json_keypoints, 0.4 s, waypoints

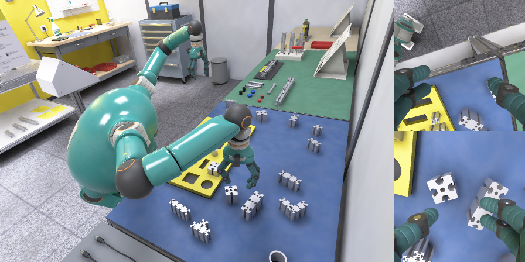R 449 -437 104, 0 1 -100, 94 -34 -1, 48, tips 0 -33 146, 12 32 146, -12 32 147. L 421 286 210, -1 0 -100, 84 54 -1, 67, tips 0 43 145, 12 -41 147, -12 -41 147. Base. Camera 317 -961 655, 3 84 -55, 99 -11 -11
{"right": {"points": [448.9, -438.2, 224.2, 416.4, -425.7, 104.4, 480.8, -449.0, 104.1], "thumb": [0.0, -33.4, 145.5], "index": [11.5, 32.0, 146.3], "middle": [-11.5, 32.4, 146.6]}, "left": {"points": [422.0, 286.3, 330.1, 457.9, 309.3, 209.8, 384.9, 262.5, 210.3], "thumb": [0.0, 42.6, 145.5], "index": [11.5, -41.4, 146.5], "middle": [-11.5, -41.2, 146.5]}, "base": [0.0, 0.0, 0.000]}

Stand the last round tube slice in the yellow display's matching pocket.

{"right": {"points": [474.3, -572.5, 221.1, 451.4, -547.9, 100.9, 496.8, -599.1, 101.2], "thumb": [0.0, -33.6, 145.6], "index": [11.5, 32.3, 146.3], "middle": [-11.5, 32.3, 146.7]}, "left": {"points": [422.1, 286.0, 330.3, 458.1, 309.1, 210.0, 384.8, 262.1, 210.6], "thumb": [0.0, 43.3, 145.4], "index": [11.5, -41.7, 146.5], "middle": [-11.5, -41.8, 146.5]}, "base": [0.1, 0.2, 0.000]}
